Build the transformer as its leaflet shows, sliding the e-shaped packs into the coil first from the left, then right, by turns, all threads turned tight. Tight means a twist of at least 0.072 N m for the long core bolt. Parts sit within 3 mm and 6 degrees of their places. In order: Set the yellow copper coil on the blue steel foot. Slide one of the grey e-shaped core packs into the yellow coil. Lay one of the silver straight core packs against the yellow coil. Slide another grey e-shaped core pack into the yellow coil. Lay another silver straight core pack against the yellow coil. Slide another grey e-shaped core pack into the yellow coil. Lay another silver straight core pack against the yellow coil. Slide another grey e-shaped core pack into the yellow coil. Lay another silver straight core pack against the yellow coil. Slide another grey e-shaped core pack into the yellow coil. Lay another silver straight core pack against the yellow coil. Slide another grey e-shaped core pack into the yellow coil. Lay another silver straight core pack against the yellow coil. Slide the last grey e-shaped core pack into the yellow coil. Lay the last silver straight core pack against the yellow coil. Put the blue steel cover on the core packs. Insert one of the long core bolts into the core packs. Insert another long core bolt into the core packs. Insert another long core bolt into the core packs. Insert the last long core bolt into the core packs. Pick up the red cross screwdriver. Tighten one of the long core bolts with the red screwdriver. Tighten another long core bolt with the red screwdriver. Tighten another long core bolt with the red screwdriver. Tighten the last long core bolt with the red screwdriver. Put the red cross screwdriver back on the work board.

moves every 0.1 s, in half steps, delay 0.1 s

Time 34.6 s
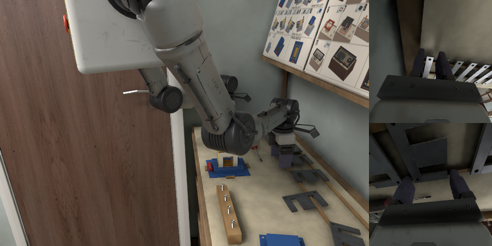C520 R577618466500600500503500400066e524563404 L544615556500600500504500400026e480568506

R500500500500500500460
R500500500500500500490
R500498500500500500490
R500492500500500500490
R492484506
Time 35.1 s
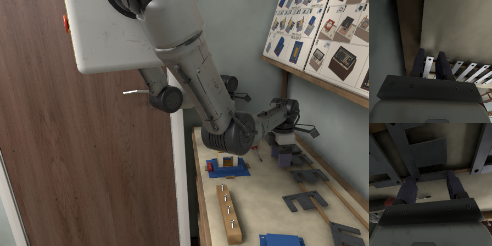C520 R577617465500600500503500400063e524563404 L544615556500600500504500400026e480568506

R482478515
R465474526e486504504
R447472536e492504499
R431472544e492504497
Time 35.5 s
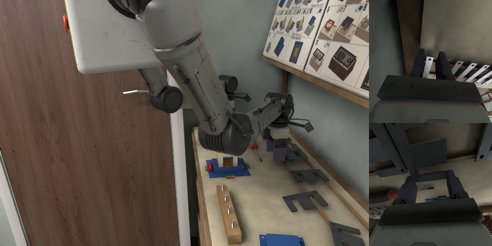C520 R570612470500600500503500400063e522563404 L544615556500600500504500400026e480568506

R419474548e491504501
R411476547e496502499 Le505500493
R409480542e494502500
R408488533e496502499
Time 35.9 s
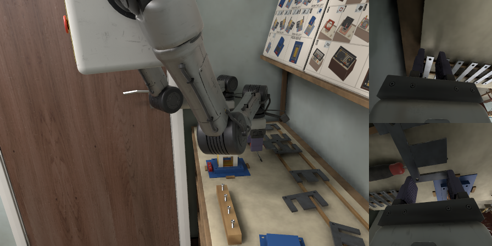C520 R552607480500600500503500400063e520564404 L544615556500600500504500400026e481568505

R403498527e497502497
R401506522e496504494
R404514515e489506496
R409520506e490506492
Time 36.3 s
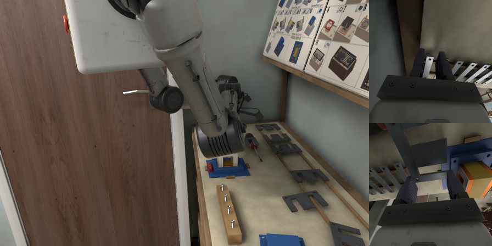C520 R532608484500600500503500400063e519565404 L544615556500600500504500400026e481568505

R422522498e487508489
R443520488e482512485
R463518485
R480514484
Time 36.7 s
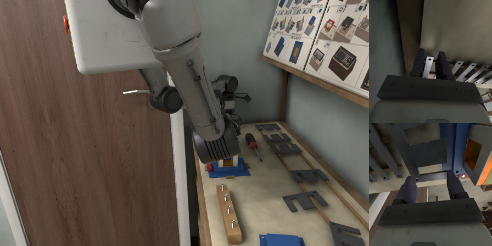C520 R518613483500600500503500400063e515567401 L544615556500600500504500400026e481568505

R494508487
R501504492
hold
hold
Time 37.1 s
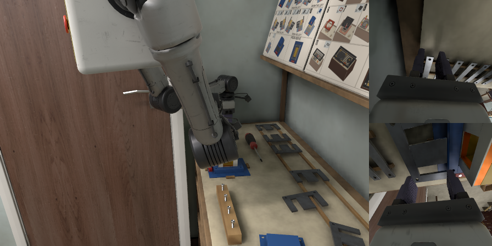C520 R518614481500600500503500400063e515568399 L544615556500600500504500400026e481568505

hold
R501498498
R500500494
R501502490
R500502487
